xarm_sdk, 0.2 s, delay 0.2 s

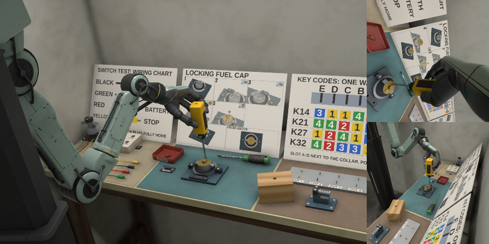R 506 -345 204, -11 -63 -77, 98 -19 1, 36, tips 17 28 148, 27 83 150, 5 84 149, -16 84 145. Camera -899 -640 949, 86 21 -46, 15 -98 -16
arm.set_servo_cartesian([505.6, -344.8, 204.0, 179.4, 39.9, 78.7])
arm.set_gripper_position(264)
arm.move_thumb(17.4, 28.4, 148.2)
arm.move_index(27.2, 82.8, 149.7)
arm.move_middle(5.0, 83.8, 149.4)
arm.move_ring(-16.0, 83.9, 144.7)

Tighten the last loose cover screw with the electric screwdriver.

arm.set_servo_cartesian([504.3, -346.0, 196.6, 180.4, 39.6, 79.2])
arm.set_gripper_position(152)
arm.move_thumb(19.9, 62.4, 137.2)
arm.move_index(26.9, 64.8, 144.8)
arm.move_middle(4.9, 75.9, 147.7)
arm.move_ring(-15.1, 76.8, 142.8)
